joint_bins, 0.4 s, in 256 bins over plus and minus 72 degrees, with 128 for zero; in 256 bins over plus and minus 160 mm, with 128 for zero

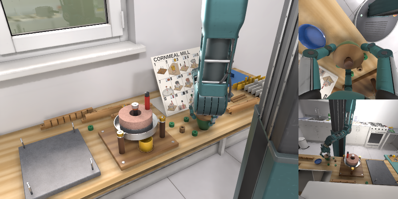R joints 87 -1 89 -26 -56 -137, 58 -349 37, 0 0 -100, 53 85 0, 74, tips 0 -45 153, 40 23 153, -39 23 152. Torso joints 819. Base. Camera 140 552 633, 16 -85 -50, -98 -18 -2

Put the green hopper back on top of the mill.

128 128 128 128 128 128 95 128 141 125 112 119 123 143 119 124 128 128 128 128
